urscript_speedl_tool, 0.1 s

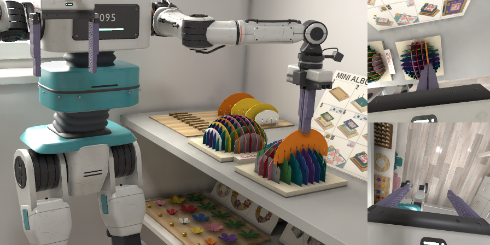R -267 247 1426, 0 100 0, -83 0 -56, 128. L 347 413 1611, 0 100 0, 51 0 -86, 1. Base. Camera 573, 1 25 97, 100 -4 0

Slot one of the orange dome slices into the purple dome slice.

speedl(in_tool([0.000, 0.000, 0.000, 0.00, 0.00, 0.00]), a=5) # right
rq_move(0) # right
speedl(in_tool([0.004, -0.002, 0.094, 0.00, 0.00, 0.00]), a=5) # left
rq_move(255) # left
set_base([0.000, 0.000, 0.00])
